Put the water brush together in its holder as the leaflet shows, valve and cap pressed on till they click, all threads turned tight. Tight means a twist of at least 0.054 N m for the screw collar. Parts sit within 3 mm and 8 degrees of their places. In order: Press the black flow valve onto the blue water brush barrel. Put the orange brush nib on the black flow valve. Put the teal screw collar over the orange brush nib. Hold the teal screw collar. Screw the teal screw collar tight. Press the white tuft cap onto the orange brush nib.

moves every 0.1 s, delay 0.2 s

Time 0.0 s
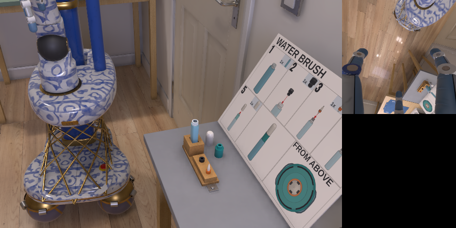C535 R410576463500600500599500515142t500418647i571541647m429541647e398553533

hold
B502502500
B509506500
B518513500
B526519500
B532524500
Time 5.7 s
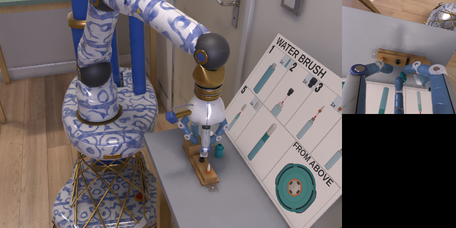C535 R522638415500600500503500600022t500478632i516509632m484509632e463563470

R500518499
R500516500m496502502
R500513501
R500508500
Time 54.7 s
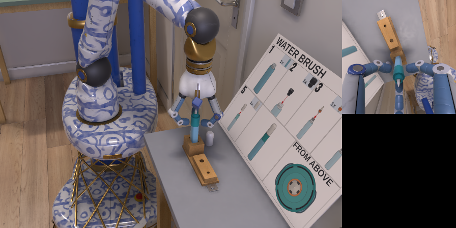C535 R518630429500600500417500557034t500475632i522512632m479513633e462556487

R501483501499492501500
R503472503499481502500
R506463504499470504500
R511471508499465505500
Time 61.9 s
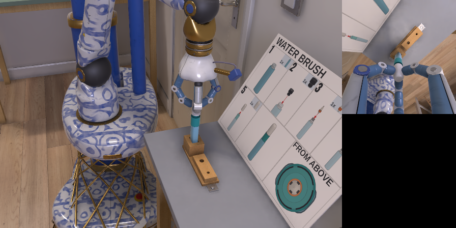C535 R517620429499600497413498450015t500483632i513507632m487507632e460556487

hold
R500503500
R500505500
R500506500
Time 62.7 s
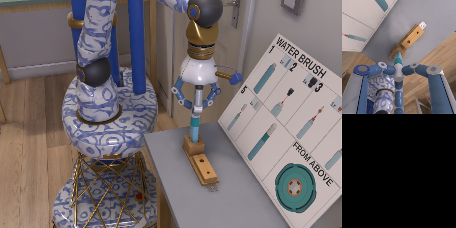C535 R517622429498600498413497450015t500483632i513507631m487507631e461556486

R500500500
R500500500
hold
R500500500
hold
Rt500513491i485489488m518491487
Rt500505497i494496496m507497496
Rt500499500i500500501m500500501
Rt500498500i501501500m499501500
Rt500498500i501501500m498501500
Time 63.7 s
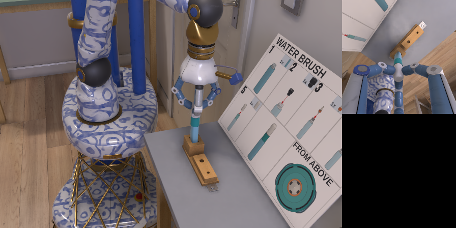C535 R517621429498600498413497450015t500483632i513507632m487507632e461556486

Rt500498499i502501499m498501499
Rt500495500i506503500m495503500
Rt500490500i511507500m490507500
Rt500490501i511506501m490507501
Ri507504501
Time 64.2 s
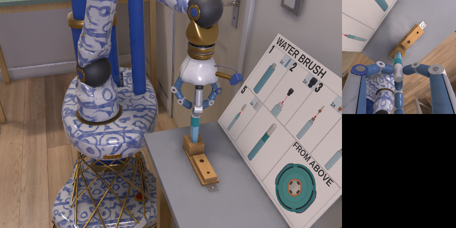C535 R517622429498600498413497450022t500479632i516509632m484508632e461556486

hold
R500499500i501501500
R500498500
R500492500
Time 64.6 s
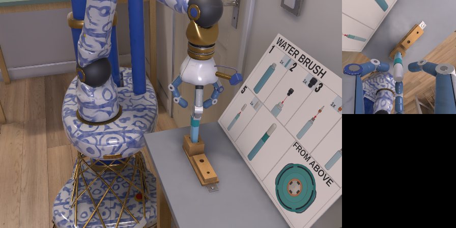C535 R517622429498600498413497450044t500469633i526515633m474515633e461556486

R500484500
R499475501
R498468502501500500500
R495465506501500499500
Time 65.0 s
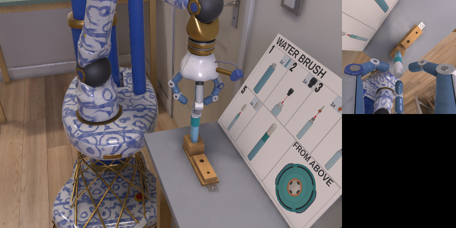C535 R517618429498600498413497450045t500469633i526515632m474515633e460556486

R491466510501500499500
R487473514501500499500
R487482515
R489489513501500500500
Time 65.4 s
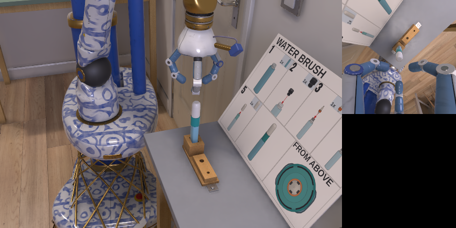C535 R515603431499600499413499450045t500469633i526515632m474515633e459555488

R493494509
R496498504
hold
R500500500
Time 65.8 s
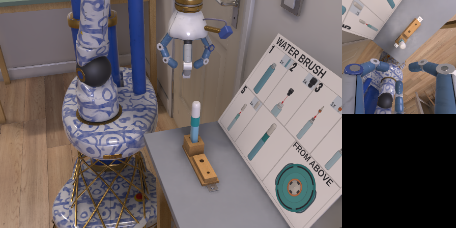C535 R511598437500600500413500450045t500469633i526515632m474515633e454553492

hold
hold
hold
hold
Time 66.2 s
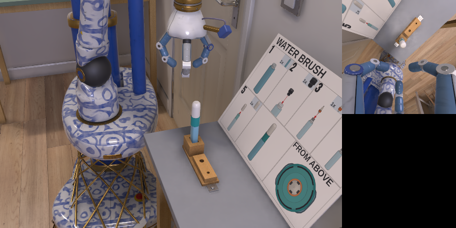C535 R510598437500600500413500450045t500469633i526515632m474515633e454553492

hold
hold
hold
hold
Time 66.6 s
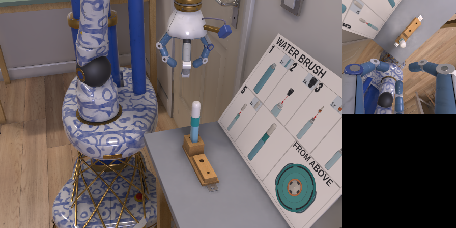C535 R510598437500600500413500450045t500469633i526515632m474515633e454553492

hold
hold
hold
hold
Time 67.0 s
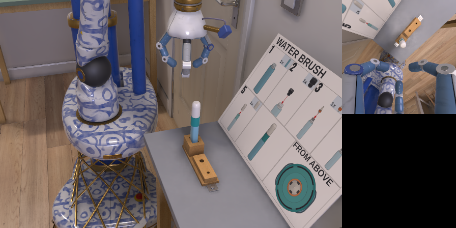C535 R510598437500600500413500450045t500469633i526515632m474515633e454553492

done
